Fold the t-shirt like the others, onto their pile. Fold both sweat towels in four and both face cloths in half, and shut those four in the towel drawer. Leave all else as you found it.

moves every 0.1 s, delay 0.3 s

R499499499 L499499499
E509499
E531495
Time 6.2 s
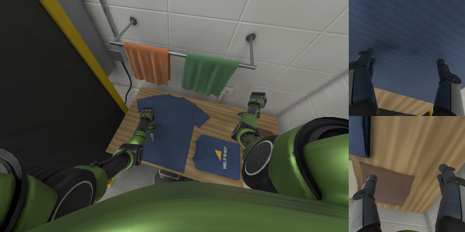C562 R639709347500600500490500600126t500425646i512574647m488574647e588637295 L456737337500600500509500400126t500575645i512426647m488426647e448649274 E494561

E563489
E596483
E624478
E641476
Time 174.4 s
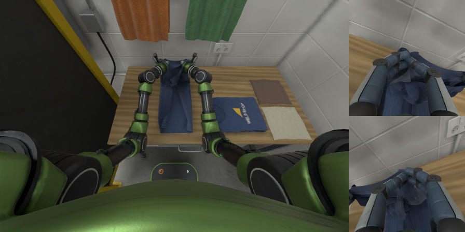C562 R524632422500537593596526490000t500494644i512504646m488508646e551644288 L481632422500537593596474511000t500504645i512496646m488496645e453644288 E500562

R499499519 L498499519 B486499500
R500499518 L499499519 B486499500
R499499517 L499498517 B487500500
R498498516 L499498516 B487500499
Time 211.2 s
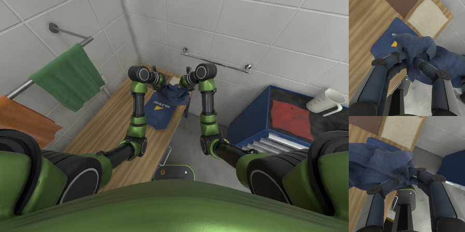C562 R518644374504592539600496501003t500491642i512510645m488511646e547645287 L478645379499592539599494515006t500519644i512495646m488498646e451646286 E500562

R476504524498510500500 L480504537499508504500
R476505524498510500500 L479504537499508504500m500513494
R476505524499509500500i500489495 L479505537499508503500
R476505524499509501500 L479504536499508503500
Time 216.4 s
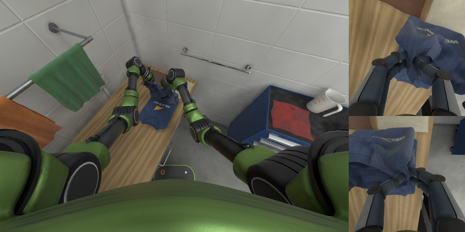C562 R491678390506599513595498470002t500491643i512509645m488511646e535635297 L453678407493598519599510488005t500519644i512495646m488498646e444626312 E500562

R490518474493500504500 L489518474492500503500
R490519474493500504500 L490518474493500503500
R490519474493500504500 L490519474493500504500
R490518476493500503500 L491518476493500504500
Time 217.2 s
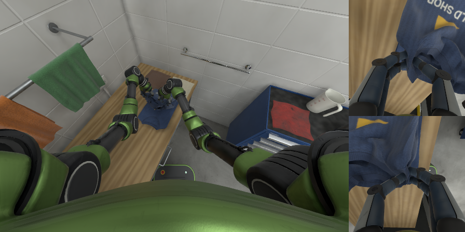C562 R484689374499600498595501470002t500491643i512509645m488511646e536640291 L446689391486599504598514486005t500519644i512495646m488498646e442633305 E500562

hold
R501499499
hold
hold
hold
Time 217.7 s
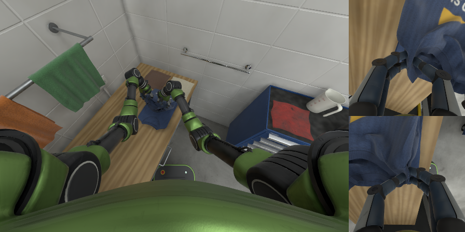C562 R483691372498600495595501470002t500491643i512509645m488511646e536641290 L445691389485599501598515486005t500519644i512495646m488498646e442633304 E500562

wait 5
R498503492498500501500 L498503492498500500500
R495508486497500502500 L495508485496500501500
R492512480495500503500 L492512479495500501500
R491514478495500503500 L491513478494501502500
R491514478494500503500 L491514478494501502500
R491515479494500503500 L492515479494500502500
R492516480494500503500 L492516479494500502500
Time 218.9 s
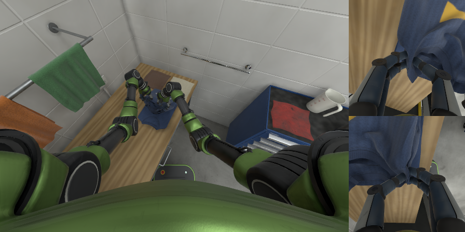C562 R481694368496600492595501470002t500491643i512509645m488511646e536642288 L443694385484599497598515485005t500519644i512495646m488498646e442635302 E500562

R493518480495500502500 L492517479494500502500
R493518480495500502500 L492518480494500502500
R493519480495500502500 L493518481494500501500
R493520481495501503500 L493519481494500501500
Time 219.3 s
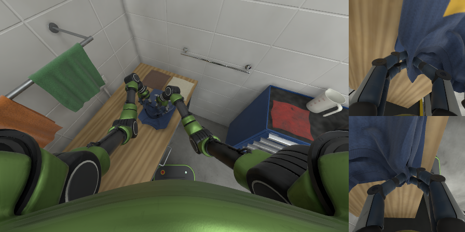C562 R478698363493599486595502470002t500491643i512509645m488511646e536643287 L441698380483598492597516484005t500519644i512495646m488498646e441636300 E500562

R493519483495501503500 L494519483494500501500
R495514488 L495514487
R498508493498500501500 L498508492
hold
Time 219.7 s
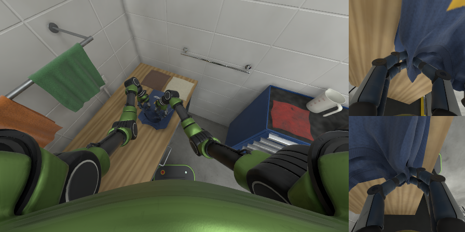C562 R476704357491598481595503470002t500491643i512509645m488511646e536644285 L438704374481597486597516483005t500519644i512495646m488498646e441638299 E500562

hold
hold
hold
hold
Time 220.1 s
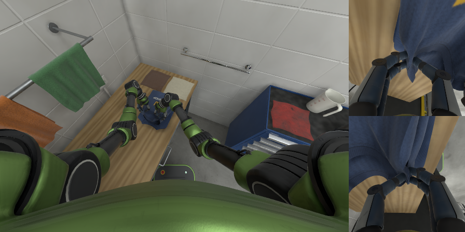C562 R474708354490597478595503470002t500491643i512509645m488511646e536644284 L437708371481596482597516482005t500519644i512495646m488498646e440638298 E500562

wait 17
R500505496 L499505497
R500511494501500500500 L497511496500500499500
R500517492 L496516495501499498500
R500519493502500499500 L496518496501499497500
R500519494502500499500 L497519495501499497500
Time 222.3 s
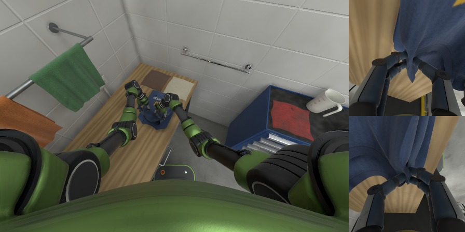C562 R474709354490597478595503470002t500491643i512509645m488511646e536644284 L437709370481596482597516482005t500519644i512495646m488498646e440638298 E500562

R501520494503500498500 L497519496502499496500
R501520495504500498500 L498520496503499496500
R501520495505500498500 L498520496504499495500
R501520495506500498500 L498520496504500494500
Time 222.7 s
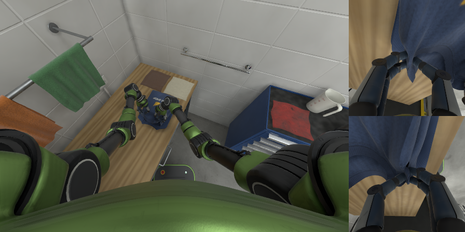C562 R474715352491597479595503470002t500491643i512509645m488511646e536645283 L435715370484597483598513483005t500519644i512495646m488498646e439638298 E500562

R501519496506500498500 L498519497504500494500
R501515497505500498500 L499514498
Li500513494
L501508498501500499500
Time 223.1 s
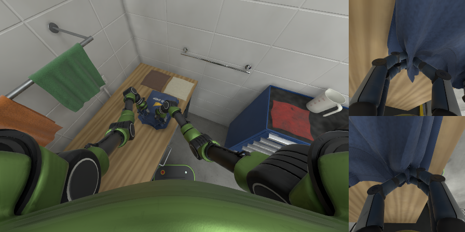C562 R474722351493599485595502470002t500491643i512509645m488511646e536646281 L434722369490599487599508485005t500519644i512496645m488498646e437638298 E500562

L501508498
hold
hold
hold
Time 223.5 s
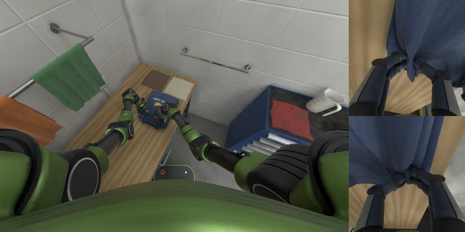C562 R474723352494599488595502470002t500491642i512508645m488511646e535646282 L434723371492599489599506485005t500519644i512496645m488498646e436638300 E500562

hold
R502501499 L501502498
R502497499t500506497i500495498m500492497 L501497498t500488496i500506497m500506496
R504496498t500491501i500510501m500507500 L499497499t500500499i500490501m500489500
R506496497t500478503i500522502m500519501 L497497499t500511501i500477501m500476500
R507497496t500475503i500525502m500522501 L495498500t500514502i500475502m500474501
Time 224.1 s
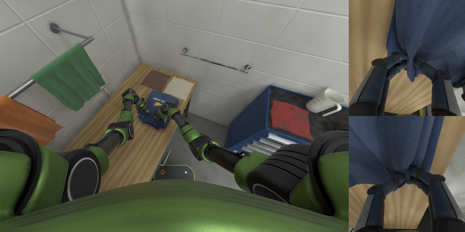C562 R474723352494599488595502470002t500491642i512508645m488511646e535646281 L434722370493599489599506485005t500519644i512496645m488498646e436638299 E500562

R508497495t500477502i500524501m500518500 L494497500t500515502i500476500m500477500
R508498495t500486501i500514500m500509500 L494497500t500510501i500488500m500489500
R509498495t500497500i500504500m500503500 L494497500i500497500
R508498496t500502500i500498500 L494498501t500499500m500501500
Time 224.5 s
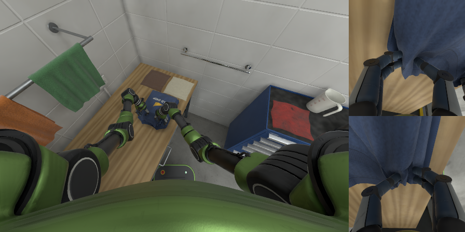C562 R475722350495599488595502470033t500474645i512524646m488525647e537647278 L433722369493599489599505485030t500526645i512479646m488480646e436639297 E500562

R508498496t500504500 L494498501t500497500m500501500
R508499496 L493498501
R508499496 L494498500i500501500
R506499496 L495498500t500498500
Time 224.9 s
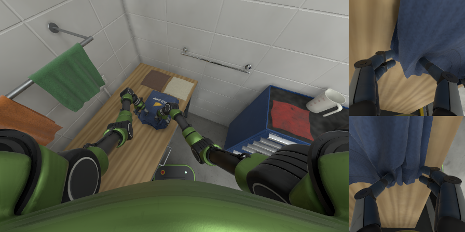C562 R478721349494599488595502470053t500464646i512535647m488533647e539648276 L431721370493599489599506485049t500535646i512468647m488469646e435637298 E500562

hold
R502499498
hold
L501499499t500499500
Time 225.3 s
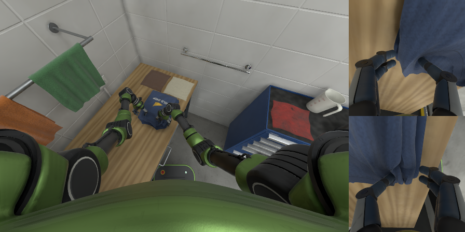C562 R480721348494599488595502470051t500466646i512534647m488533647e540649275 L429721370493599489599506485046t500533646i512469647m488469646e434637299 E500562

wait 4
R501500500
Lt500499499
hold
hold
R502492498 L499492499
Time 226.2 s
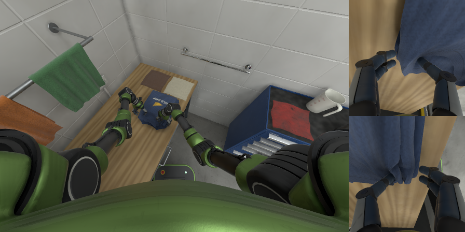C562 R480721348494599488595502470051t500466646i512534647m488533647e540649275 L429721370493599489599506485045t500531646i512469647m488469646e434637299 E500562

R503484497 L498483500
R504474497 L497473500t500501500
R505467497 L497466501t500501501
R505460497 L497460500
R504458498 L498458500
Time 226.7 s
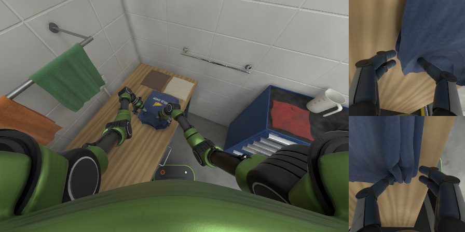C562 R480720348494599488595502470051t500466646i512534647m488533647e540649274 L428719370493599489599506485044t500531645i512469647m488469646e434637298 E500562

R503467498 L499467500
hold
L500492499
hold
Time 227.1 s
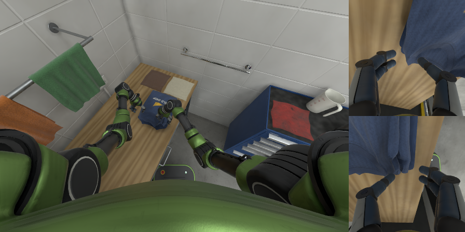C562 R481708348494599488595502470050t500466646i512533647m488533647e542650272 L427708371493599489599506485045t500532646i512469647m488469646e434639296 E500562

hold
R501499499
R500499500t500504500i500496500m500495500
R496500505t500512500i500488500m500488500
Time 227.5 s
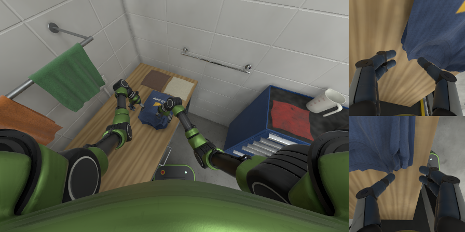C562 R482704347494599488595502470050t500466646i512533647m488533647e542650272 L427704371493599489599506485045t500532646i512469647m488469646e434639296 E500562

R490502510t500512500i500488500m500488500
R486505514t500513500i500488500m500487500
R484507516t500505500i500492500m500492500
R484509515t500506498i500496499m500495499
R485509513t500504500i500497500m500496500
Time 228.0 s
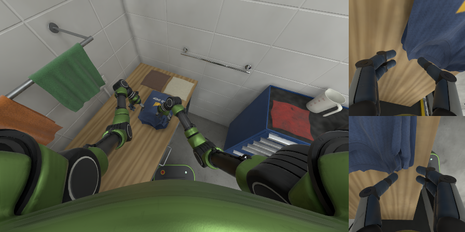C562 R480704350495599488595502470030t500476646i512524647m488523647e540649275 L427704371493599489599506485045t500532646i512469647m488469646e434639296 E500562

R485510511t500504499i500497499m500497499
R486512510t500509497i500492498m500492498
R487515509t500501500i500499500m500499500
R488518508t500506498i500496499m500495498
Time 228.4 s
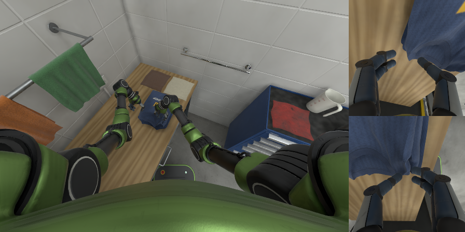C562 R475707354495599487595501470017t500483645i512518646m488516647e536646280 L427704371493599489599506485045t500532646i512469647m488469646e434639296 E500562

R491520505t500497502i500501501m500502501
R495520502t500502499i500497499m500497499
R503520498t500497502i500501501m500502501
R509518495m500502501
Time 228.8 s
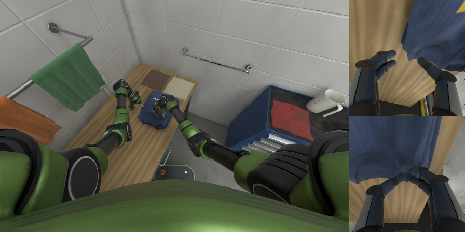C562 R470712357495599487595501470008t500488644i512514645m488512645e532642285 L427704371493599489599506485045t500532646i512469647m488469646e434639296 E500562

R516513492
R519507491
R521502490t500499500
R523500489
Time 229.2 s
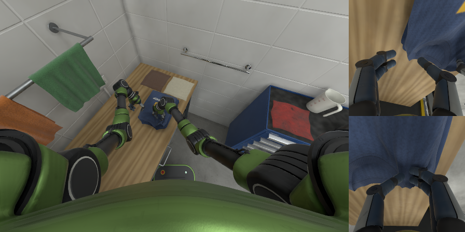C562 R470718357495599488595501470010t500486645i512513646m488513646e532642286 L427704371493599489599506485045t500532646i512469647m488469646e434639296 E500562

R524499488i500501501
R524498487
R523496487
R522492488i500502501
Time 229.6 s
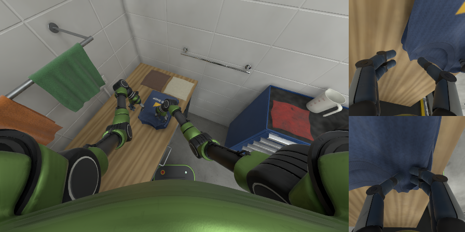C562 R476720355494599488595502470012t500485646i512513646m488514646e536645282 L427704371493599489599506485045t500532646i512469647m488469646e434639296 E500562

R519488490
R516486491i500502501
R512483492i500501500
R510481492
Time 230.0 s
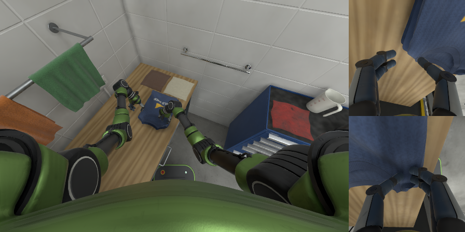C562 R484718351494599488595502470012t500485645i512513647m488514646e542649275 L427704371493599489599506485045t500532646i512469647m488469646e434639296 E500562

R508479492i500500499
R507477492
R505474493
R503474493
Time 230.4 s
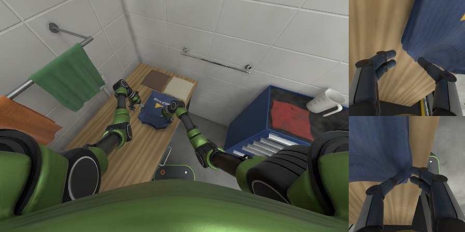C562 R487713349494599488595502470012t500485645i512515647m488514647e544651271 L427704371493599489599506485045t500532646i512469647m488469646e434639296 E500562

R502480495
hold
hold
hold
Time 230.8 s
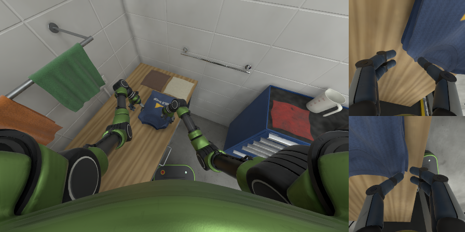C562 R489707347494599488595502470012t500485645i512514646m488514647e545652269 L427704371493599489599506485045t500532646i512469647m488469646e434639296 E500562

hold
hold
B499499502
B496497508
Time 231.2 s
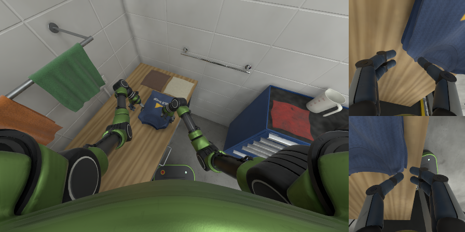C562 R489704346494599488595502470012t500485645i512514646m488514647e545652269 L427704371493599489599506485045t500532646i512469647m488469646e434639296 E500562

B490494516
B485490525
B480486534
B476482542
B472479550
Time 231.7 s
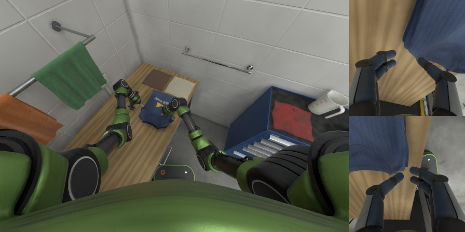C562 R489704346495599488595502470012t500485645i512514646m488514647e545652268 L427704370493599488599506485045t500532646i512469647m488469646e434639295 E500562

B468477557
B465474563
B462471568
B460469573
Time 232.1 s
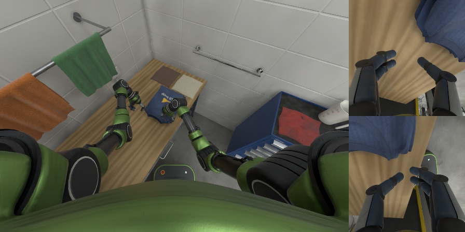C562 R489704346495599488595502470012t500485645i512514646m488514647e545652268 L427704371493599489599506485045t500532646i512469647m488469646e434639292 E500562

B457467577
B456466580
B455465583
B454464584
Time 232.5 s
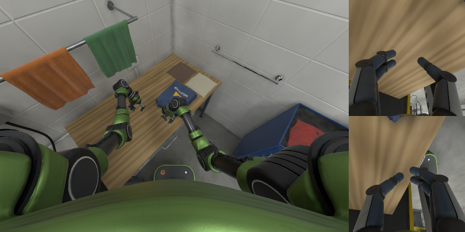C562 R489704346495599488595501470012t500485645i512514646m488514647e546652267 L427704371493599488599505485045t500532646i512469647m488469646e434639291 E500562

B454464583
B455465582
B456465581
B457466578
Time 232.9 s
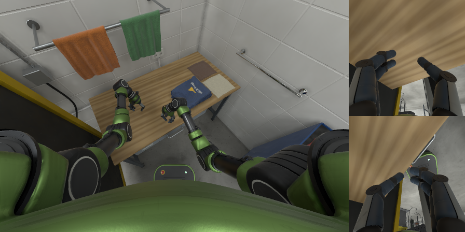C562 R489704347495599488595501470012t500485645i512514646m488514647e546652268 L427704371493599488599505485045t500532646i512469647m488469646e434639292 E500562

B459469574
B462471569
B465473564
B468476558
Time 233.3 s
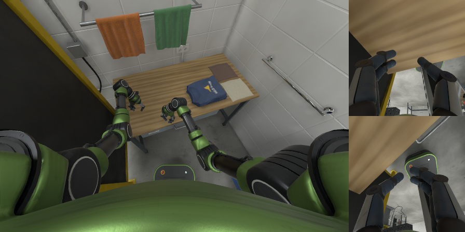C562 R489704347495599488595502470012t500485645i512514646m488514647e545652269 L427704371493599489599505485045t500532646i512469647m488469646e434639293 E500562

B471479551
B475482543
B480486535
B485490527
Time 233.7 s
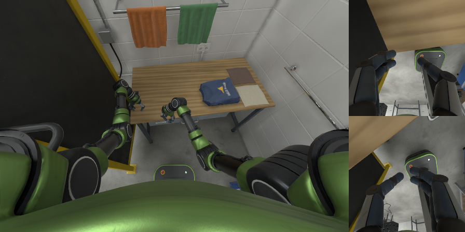C562 R489704347495599488595502470012t500485645i512514646m488514647e545652270 L427704372493599489599506485045t500532646i512469647m488469646e434639297 E500562

B490493518
B495496509
hold
hold
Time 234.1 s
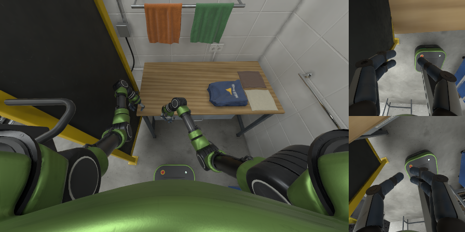C562 R489704347494599488595502470012t500485645i512514646m488514647e544652270 L427703372493599489599506485045t500532646i512469647m488469646e433639297 E500562

hold
hold
hold
hold
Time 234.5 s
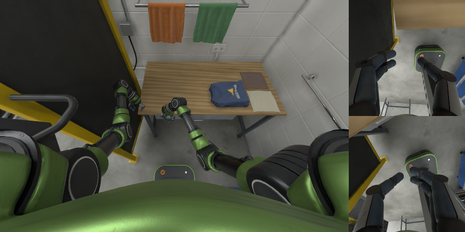C562 R489704347494599488595502470012t500485645i512514646m488514647e545652269 L427704371493599488599506485045t500532646i512469647m488469646e434639296 E500562

hold
hold
hold
E509496
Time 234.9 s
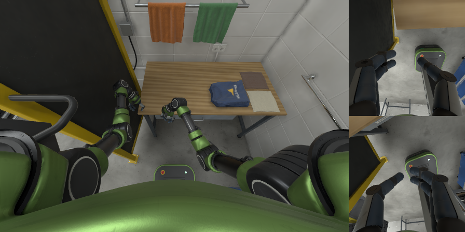C562 R489704346495599488595502470012t500485645i512514646m488514647e545652269 L427703371493599489599506485045t500532646i512469647m488469646e434639296 E500562

E532485
E565470
E599454
E625442
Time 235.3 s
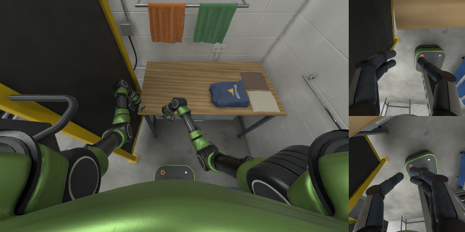C562 R491704346494599488595502468012t500485645i512514646m488514647e546652268 L429704372492599489598506483045t500532646i512469647m488469646e435639297 E501561

E639435
E639436
E624442
E596455
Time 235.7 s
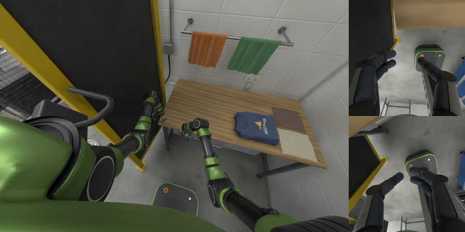C551 R538708338490599491574502433012t500485645i512514646m488514647e556656244 L493708387488599493583506445045t500532646i512469647m488469646e467643316 E525550

E560472
hold
hold
hold
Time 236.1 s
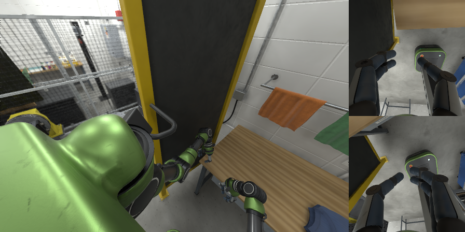C538 R584713307487599497535502406012t500485645i512514646m488514647e557661215 L565712371486599499549506413045t500532646i512469647m488469646e510648319 E552538

hold
hold
hold
E499500
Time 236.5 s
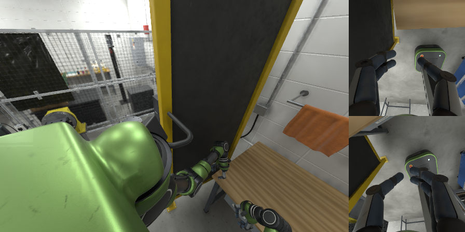C535 R592714298487599498525502403012t500485645i512514646m488514647e556662209 L580714363486599500540506408045t500532646i512469647m488469646e520649318 E558535

E486506
E461516
E428530
E396543
E370553
E356559
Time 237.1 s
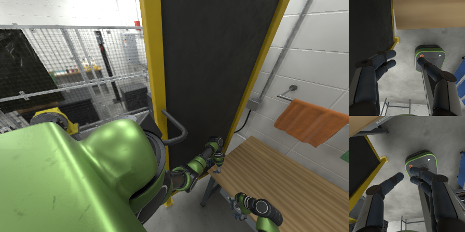C538 R582713309487599497538502407012t500485645i512514646m488514647e558660217 L561712373486599498551506414045t500532646i512469647m488469646e508648320 E550538

E353560
E364556
E386547
E417534
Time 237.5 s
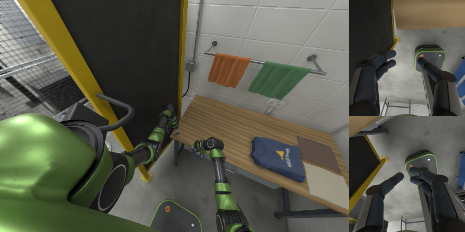C550 R532708340490599491577502437012t500485645i512514646m488514647e556656247 L484708386489599492586506449045t500532646i512469647m488469646e462643314 E522550

hold
hold
hold
hold
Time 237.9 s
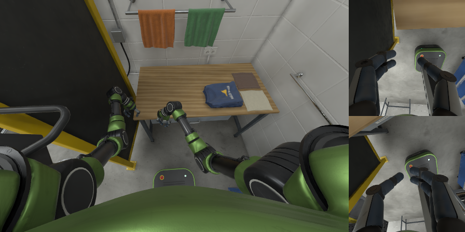C561 R478704345496599487598502479012t500485645i512514646m488514647e541652273 L414704363494599488600506494045t500532646i512469647m488469646e428639289 E495561

hold
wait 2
R513505508506496497500t500494500i500506500m500506500
R525510518512492495500t500486500i500514500m500514500
R534515525516489493500
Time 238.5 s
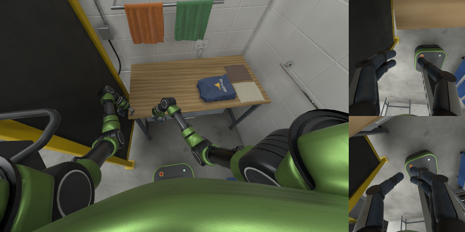C562 R473704344496599487599502484012t500485645i512514646m488514647e539652275 L408704359494599488600506499045t500532646i512469647m488469646e425639286 E492562

R538517528518487492500
R539518527518486491500
R539518526518485490500
R538517524518485489500
